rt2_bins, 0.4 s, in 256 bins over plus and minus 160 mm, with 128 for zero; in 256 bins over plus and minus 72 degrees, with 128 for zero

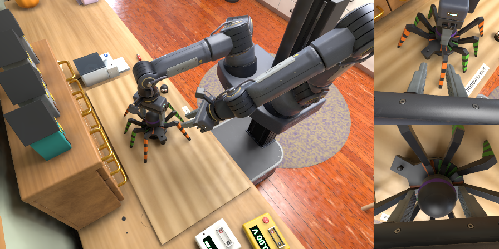R 591 -37 87, 0 0 -100, 56 -83 0, 68. L 516 92 167, 44 -55 -71, -78 -63 0, 30. Base. Camera 769 497 821, -31 -49 -82, -85 53 0

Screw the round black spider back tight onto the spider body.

0 127 128 128 128 128 214 96 128 128 128 128 128 128 185 128 128 128
